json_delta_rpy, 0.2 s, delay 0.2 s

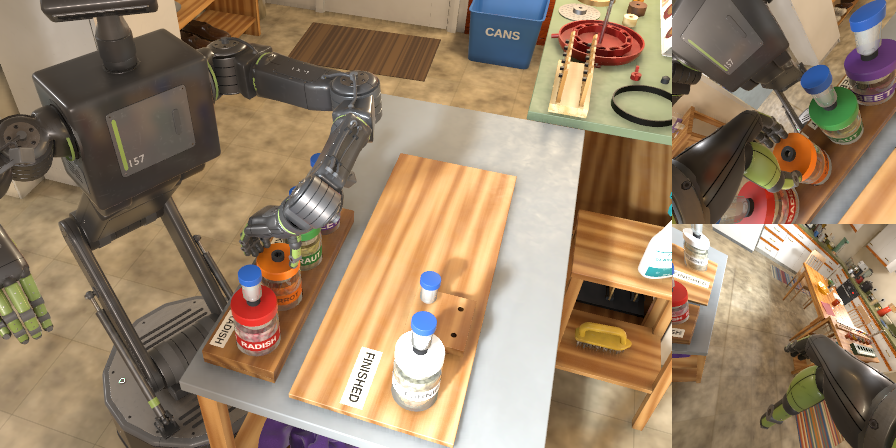R 359 -352 281, 0 0 -100, 100 0 0, 96, tips 15 -12 123, 21 106 124, 4 106 125, -13 107 122, -28 104 102. L 407 53 149, -2 0 -100, 99 16 -2, 56, tips 17 -12 125, 21 -82 125, 4 -83 125, -12 -80 122, -28 -81 109. Base. Camera 1112 -414 991, -56 48 -68, 65 76 0

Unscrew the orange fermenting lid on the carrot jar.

{"right": {"position": {"x": -0.8, "y": 0.0, "z": 0.3}}, "left": {"position": {"x": 0.1, "y": 0.1, "z": -6.4}, "rotation": {"roll": 0.2, "pitch": -0.3, "yaw": 2.6}, "grip": 0.42, "thumb": {"thumb_x": -0.2, "thumb_y": 5.5, "thumb_z": 1.4}, "index": {"index_x": 0.0, "index_y": -3.0, "index_z": 1.0}, "middle": {"middle_x": -0.5, "middle_y": -1.4, "middle_z": 0.1}}}
